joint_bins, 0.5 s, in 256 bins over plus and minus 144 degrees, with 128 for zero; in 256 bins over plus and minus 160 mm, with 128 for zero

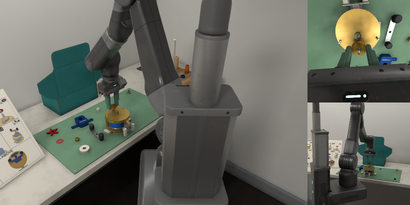R joints -48 34 101 0 45 -1, 389 266 107, 0 0 -100, -75 66 0, 34. Torso joints 419. Base. Camera -548 95 703, 85 -1 -53, 0 -100 2

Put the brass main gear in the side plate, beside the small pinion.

128 129 128 128 126 128 51 128 128 128 128
